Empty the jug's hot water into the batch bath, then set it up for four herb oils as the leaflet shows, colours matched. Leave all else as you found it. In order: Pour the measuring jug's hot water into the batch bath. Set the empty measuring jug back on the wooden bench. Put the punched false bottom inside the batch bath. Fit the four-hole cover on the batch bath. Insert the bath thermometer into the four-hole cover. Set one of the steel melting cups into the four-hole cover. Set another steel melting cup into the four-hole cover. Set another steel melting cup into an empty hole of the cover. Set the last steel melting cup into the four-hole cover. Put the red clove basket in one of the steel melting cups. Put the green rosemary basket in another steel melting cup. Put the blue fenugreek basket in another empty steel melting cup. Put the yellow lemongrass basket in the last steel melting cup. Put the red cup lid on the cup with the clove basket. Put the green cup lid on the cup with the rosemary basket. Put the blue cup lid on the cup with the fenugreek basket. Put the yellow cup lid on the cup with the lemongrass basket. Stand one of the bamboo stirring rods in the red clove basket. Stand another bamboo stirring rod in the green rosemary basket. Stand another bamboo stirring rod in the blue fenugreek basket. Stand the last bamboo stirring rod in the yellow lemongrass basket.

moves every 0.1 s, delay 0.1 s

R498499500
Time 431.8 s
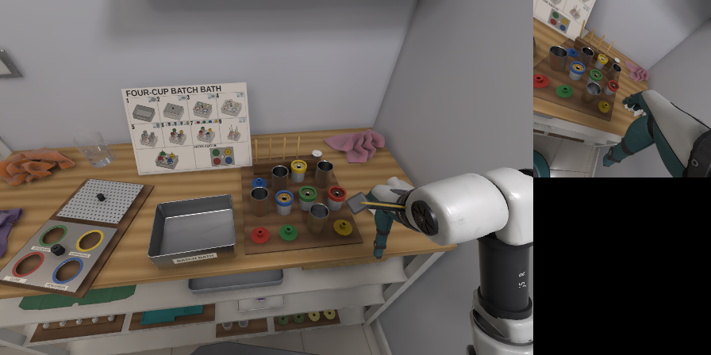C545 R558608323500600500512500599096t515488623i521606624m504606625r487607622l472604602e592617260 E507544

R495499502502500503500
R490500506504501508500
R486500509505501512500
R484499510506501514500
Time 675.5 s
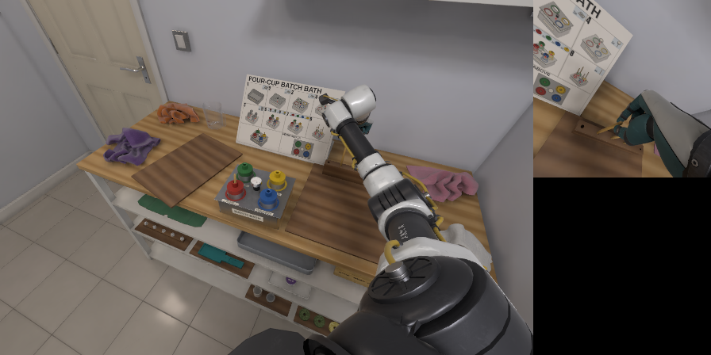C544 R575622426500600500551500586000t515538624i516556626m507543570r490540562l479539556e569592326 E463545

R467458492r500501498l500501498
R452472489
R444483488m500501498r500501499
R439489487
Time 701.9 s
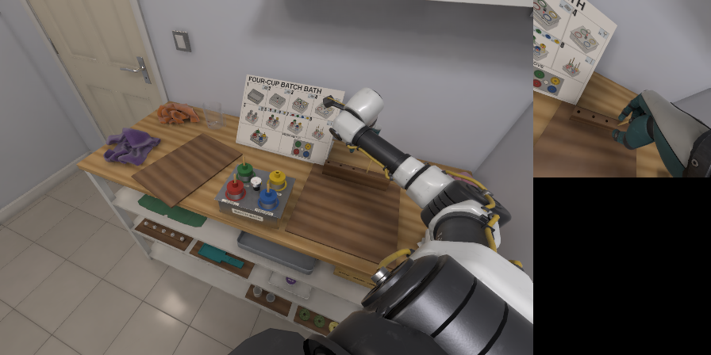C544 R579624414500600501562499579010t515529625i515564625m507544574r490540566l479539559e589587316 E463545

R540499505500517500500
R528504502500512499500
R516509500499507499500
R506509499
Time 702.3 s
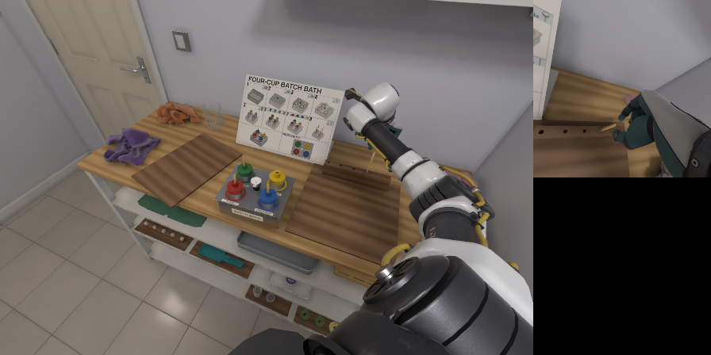C544 R595624416499600501578500562009t515529625i515564625m507544574r490540566l479539559e584588319 E463545

hold
hold
hold
hold
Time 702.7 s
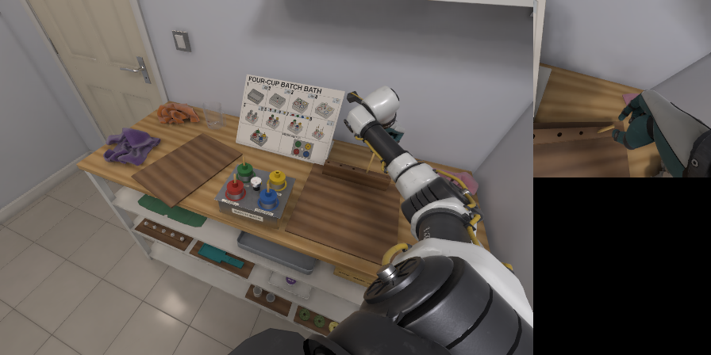C544 R597627416500600500580500560009t515529625i515564625m507544574r490540566l479539559e582589320 E463545

hold
hold
R500507498501501500500t500501500i500499500
R501515498t500502500
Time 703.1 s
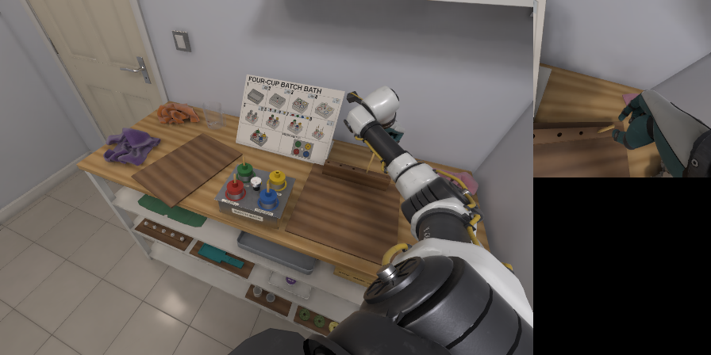C544 R596627417500600500580500560009t515529625i515564625m507544574r490540566l479539559e582589320 E463545

R501521498t500506499i500495499r500500499l500500499
R501518499t500502500i500499500r499500500l501500500
R500512499t500505499i500496499r500500499l500500499
Rt500499500i500500501r500500501l500500501
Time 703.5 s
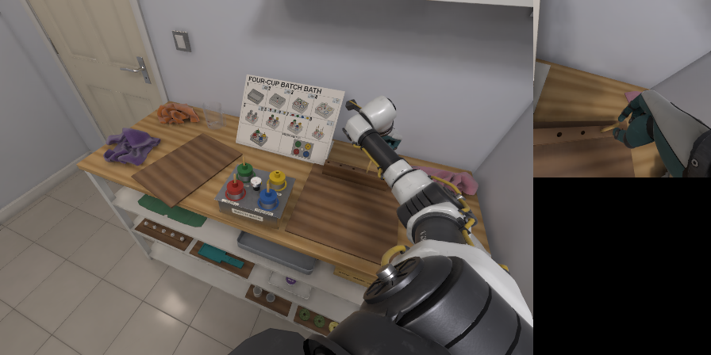C544 R597635417500600500580500560004t515533624i515561625m507544574r490540565l479539559e580593319 E463545

hold
Rt499503500i500497500
Ri501494500
Ri501494500
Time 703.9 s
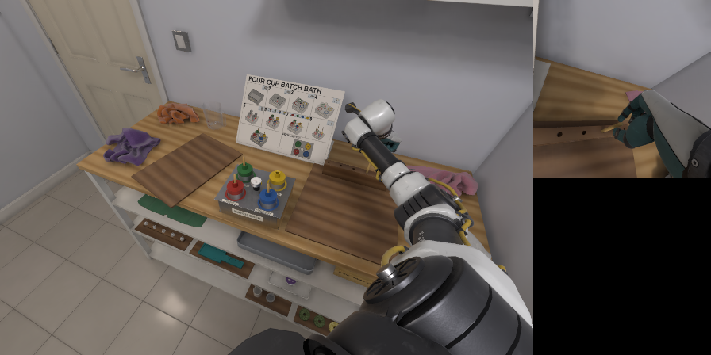C544 R597636417500600500580500560004t515533624i516561626m507544574r490540566l478539560e580593319 E463545

Rt500504500i500495500
Rt500501500i500498499
Rt501506498i501494497m500500499r500500498l501500498
Rm500500497r500500497
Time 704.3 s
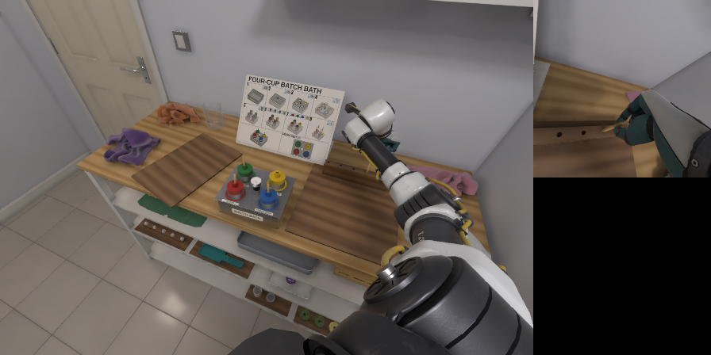C544 R597636417500600500580500560000t515537625i516556626m507544574r490540566l478539560e580593319 E463545

Rt501507498i501493498l501500497
Ri501494499m500500497r500500497
Rm500500497r500500497l500500497
Rm500500497r500500497
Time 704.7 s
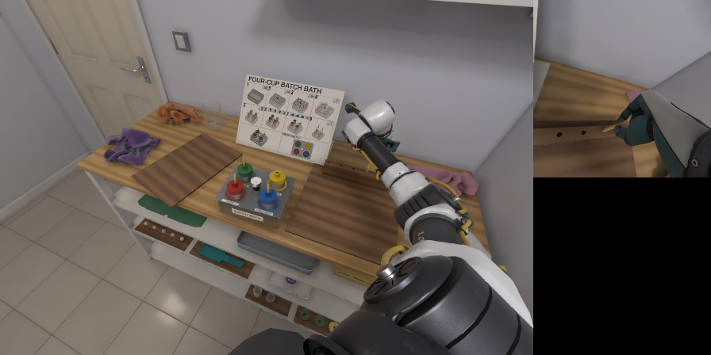C544 R597636417500600500580500560000t515537624i516556626m507544571r490540563l479539557e580593319 E463545

hold
Rm500500498r500501498l500501499
hold
hold
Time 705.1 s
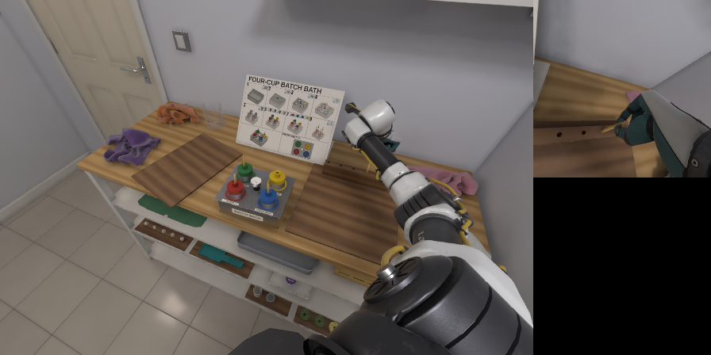C544 R597636417500600500580500560000t515537624i516556626m507544568r491540560l479539555e580593319 E463545

hold
hold
R500497498
hold
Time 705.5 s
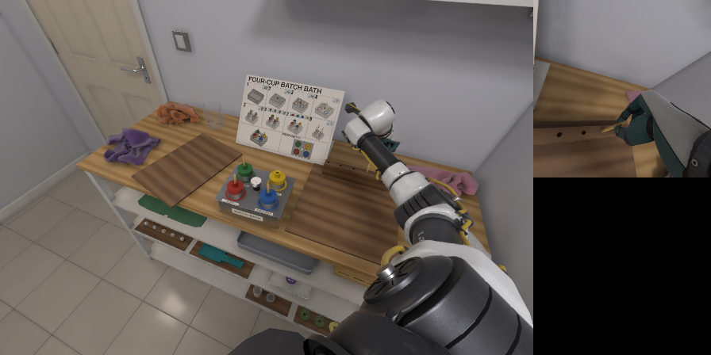C544 R597636417500600500580500560000t515537624i516556626m507544567r491541560l479540554e580593319 E463545

hold
R499498498
hold
R499490498
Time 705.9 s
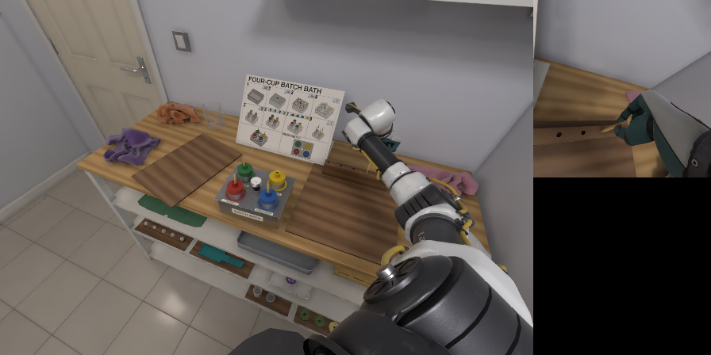C544 R597636417500600500580500560000t515537624i516556626m507544567r491541560l479540554e580593319 E463545

R499475498
R499457498
R500444498
R492443499500497500500
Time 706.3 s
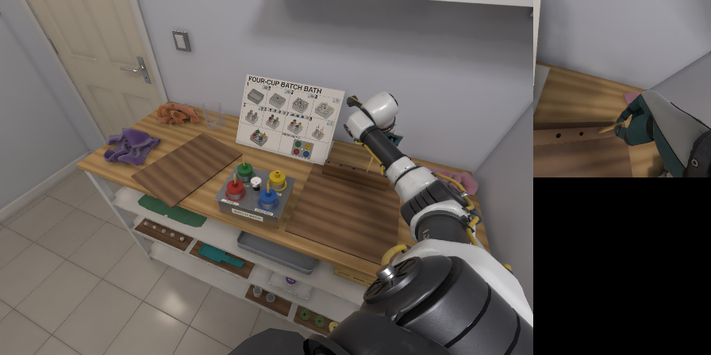C544 R597625416500600501580500560000t515537624i516556626m507544567r491541560l479540554e584587320 E463545

R477451500500492500500
R461464501500486500500
R449478502499482500500
R443487503499480500500
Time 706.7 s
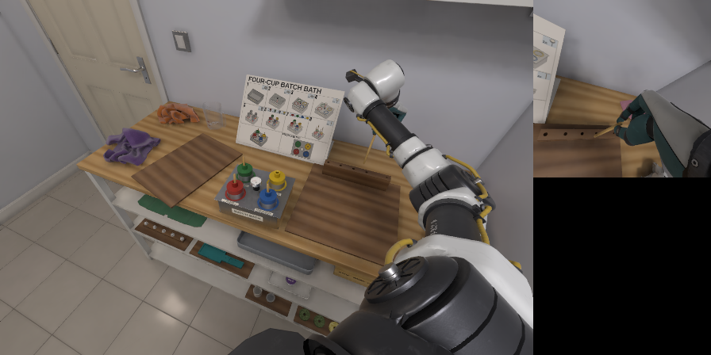C544 R590609417500600501574499567000t515537624i516556626m507544567r491541560l479540554e584583322 E463545

R441490502500479500500
R441490499500478500500
R441489495500479500500
R441489490500479501500
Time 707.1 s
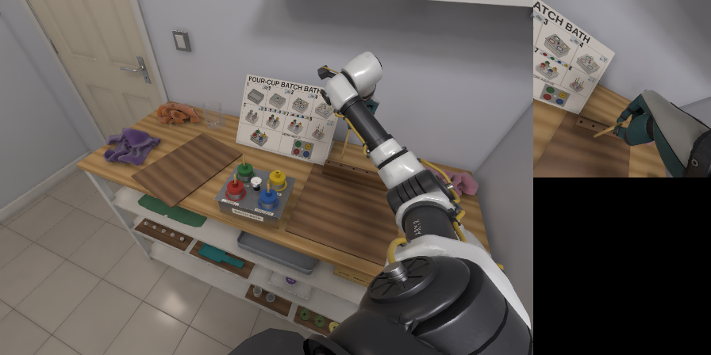C544 R565605418500600500550500587000t515537624i516556626m507544567r491541560l479540554e572591325 E463545

R441489486500479501500
R442490481500479500500
R443490478500480500500
R444491475500481500500
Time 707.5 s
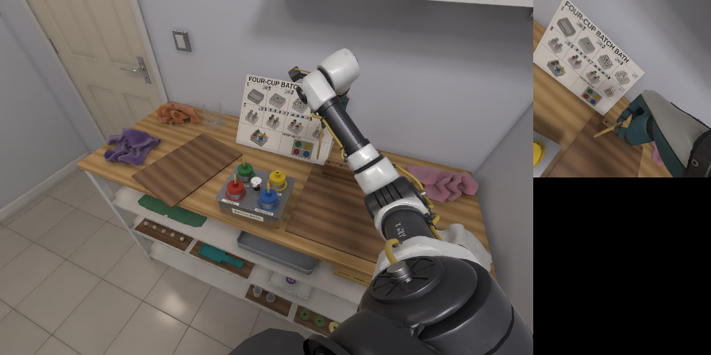C544 R545602413500600500527500596000t515537624i516556626m507544567r491541560l479540554e566595326 E463545

R446491474500481501500
R448491474500482500500
R453491476499483500500
R463497480499487500500
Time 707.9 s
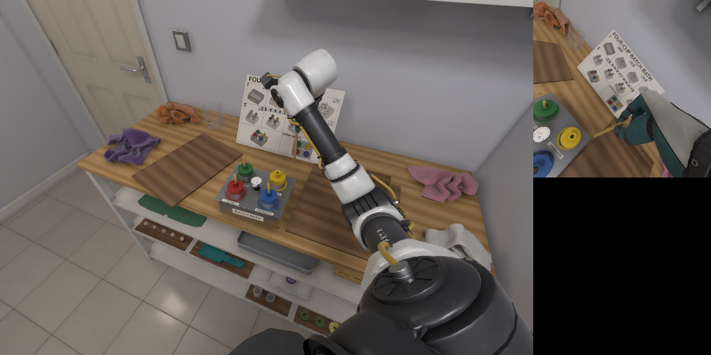C544 R524599404500600501502499600000t515537624i516556626m507544567r491541560l479540554e555602326 E463545

R476505487500492501500
R488509493500496500500
R496505497
R499500498
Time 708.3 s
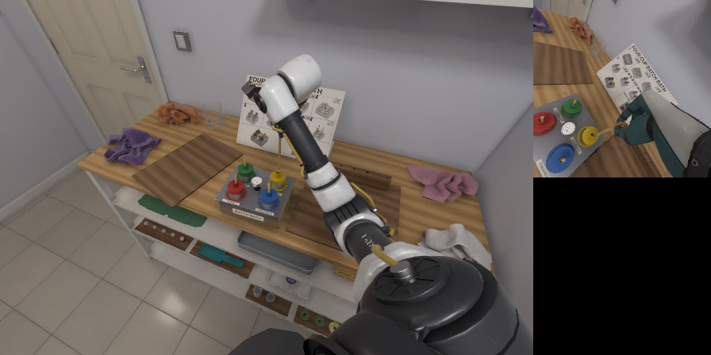C544 R514600399500600500489500599000t515537624i516556626m507544567r491541560l479540554e548606324 E463545

hold
hold
hold
hold
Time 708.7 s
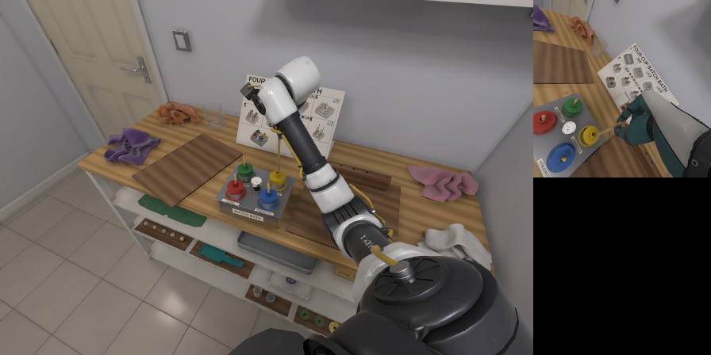C544 R513601399500600500488500599000t515537624i516556626m507544567r491541560l479540554e547606324 E463545

hold
R500502498503500502500
R501506497506500502500
R501509496505500502500
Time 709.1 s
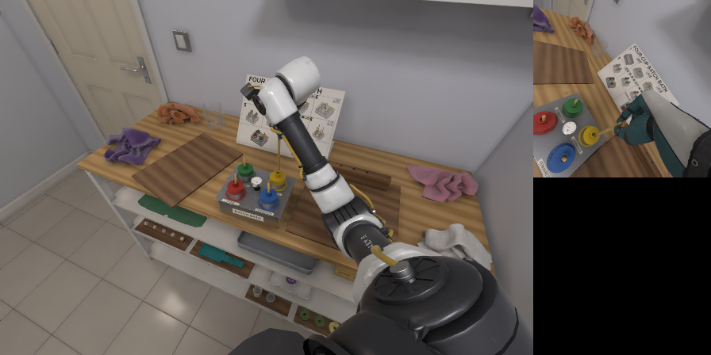C544 R513601399500600501488499599000t515537624i516556626m507544567r491541560l479540554e548607324 E463545

R500509497503500501500
R499512498
R499516499
R499521499
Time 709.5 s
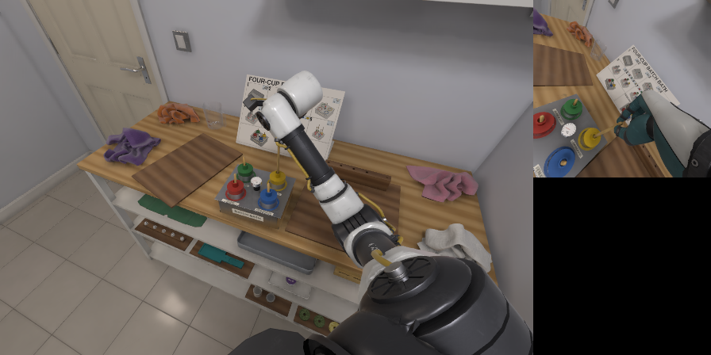C544 R513605398498600506488494599000t515537624i516556626m507544567r491541560l479540554e553610320 E463545

R499525499
R499527498
R500528499
R500527499
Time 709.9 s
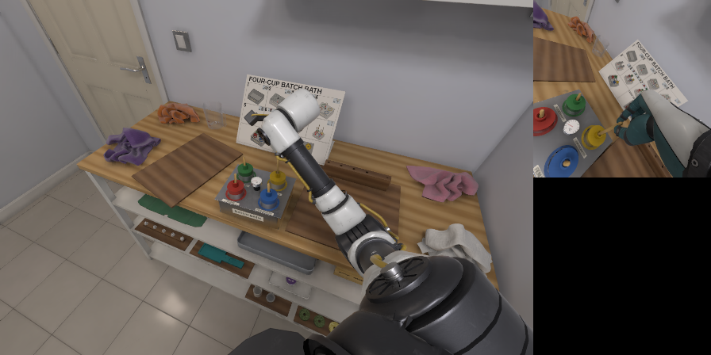C544 R513615398498600506488494599000t515537624i516556626m507544567r491541560l479540554e555613316 E463545

R499528499
R499527498
R499526499
R499520499
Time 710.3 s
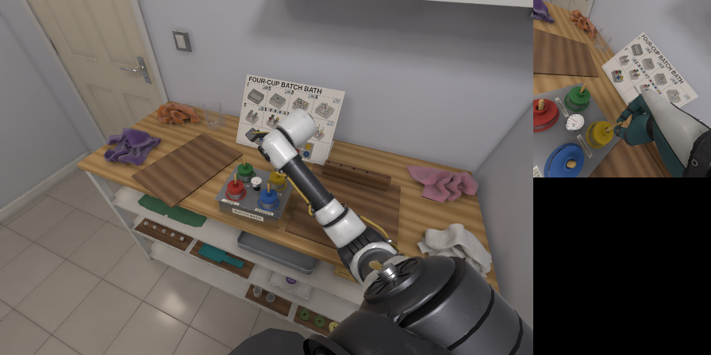C544 R513627398498600506488494599000t515537624i516556626m507544567r491541560l479540554e555617311 E463545

R499513499
R500505499
R500501499
hold
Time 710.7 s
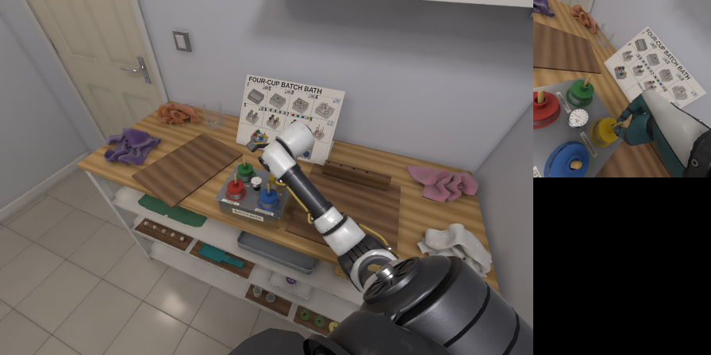C544 R513633398498600506488494599000t515538624i516556626m507544567r491541560l479540554e555619308 E463545

hold
Rt501503499i500497499
Rt500499500i500499500
Rt500498500i500502500
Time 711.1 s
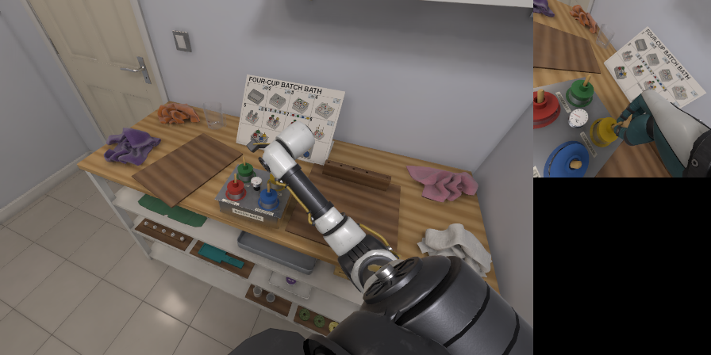C544 R514633399498600506488494599000t515537624i516556626m507544567r491541560l479540554e555619308 E463545

Rt500496500i500504500
Rt500492500i499509499m500500502r500500502l500500501
Rt500494500r500499503l500499502
Ri499505500r500498503l500499504
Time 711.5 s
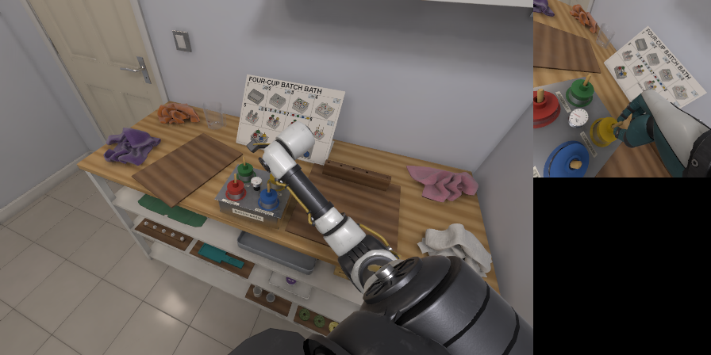C544 R514634398498600506488494599003t515533624i516559626m507544567r491541560l479540554e555619308 E463545

Rm500500502r500499503l500499504
R499490499
R499476498i500499500m500500502
R500460493t500492500i500508500m499500502r500500502
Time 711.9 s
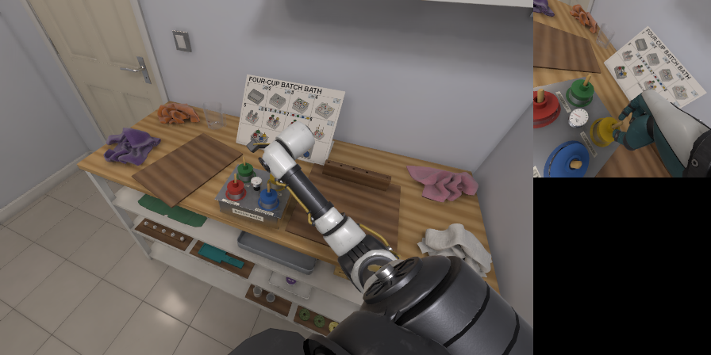C544 R514633398498600506488494599010t515529624i515565626m507544570r491539564l478539559e555619308 E463545

R502451484m499500502
R504449476t501490500i500510500m500500502r499501501
R505449470t501486500i500513500m500500502r499501501
R505454470t501491500i500508500m500500502
